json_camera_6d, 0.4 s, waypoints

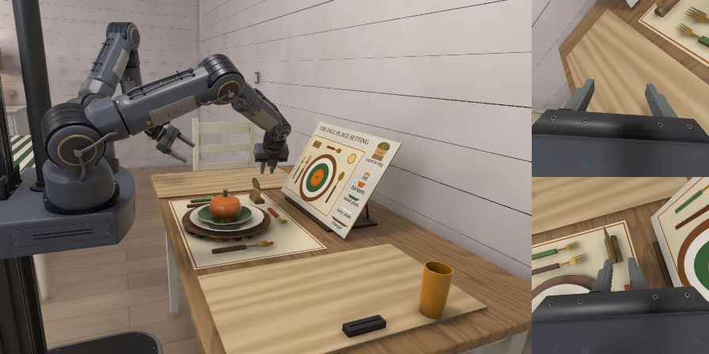R 4 -27 1284, -14 58 80, 98 -2 19, 24. L -323 -103 1485, 78 52 35, -23 75 -62, 79. Base. Camera 478, 4 -96 -28
{"right": {"position": [0.004, -0.027, 1.284], "rotation": [-0.126, -0.814, 0.568, 0.982, -0.020, 0.188], "gripper": 0.024}, "left": {"position": [-0.323, -0.103, 1.485], "rotation": [0.587, -0.397, -0.706, -0.230, 0.754, -0.615], "gripper": 0.079}, "base": [0.000, 0.000, 0.000]}

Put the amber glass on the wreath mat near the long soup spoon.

{"right": {"position": [0.083, -0.008, 1.146], "rotation": [0.223, -0.797, 0.561, 0.967, 0.107, -0.231], "gripper": 0.081}, "left": {"position": [-0.323, -0.103, 1.485], "rotation": [0.588, -0.396, -0.705, -0.230, 0.754, -0.615], "gripper": 0.079}, "base": [0.000, 0.000, 0.000]}
